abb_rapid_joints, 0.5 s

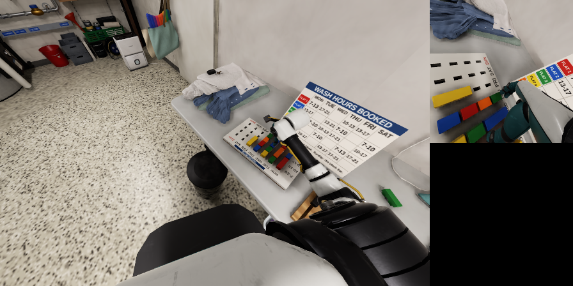R joints 4 43 102 25 -77 39, 439 -475 821, -12 5 -99, 86 -49 -13, 84, tips 15 -3 124, 24 96 125, 7 96 126, -10 40 66, -22 39 59. Torso joints 328. Base. Head -17 52. Camera 85 -28 1419, 55 -18 -81, -30 -95 1
MoveAbsJ [3.8,43.4,102.5,25.0,-77.2,38.5], vmax, fine, tool0;
g_MoveTo 84.2;
Set_thumb [14.7,-2.7,124.0];
Set_index [23.7,96.5,125.0];
Set_middle [6.9,96.5,125.5];
Set_ring [-9.8,40.2,65.9];
Set_little [-21.6,39.2,59.1];
Set_torso [328.5];
Set_base [0.0,0.0,0.0];
Set_head [-17.3,51.7];

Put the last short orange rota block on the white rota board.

MoveAbsJ [0.8,51.0,100.5,35.9,-70.4,31.2], vmax, fine, tool0;
g_MoveTo 84.4;
Set_thumb [14.8,-3.1,124.0];
Set_index [23.6,97.0,124.9];
Set_middle [6.9,97.0,125.5];
Set_ring [-9.8,40.2,65.8];
Set_little [-21.3,39.2,59.3];
Set_head [-17.2,51.5];
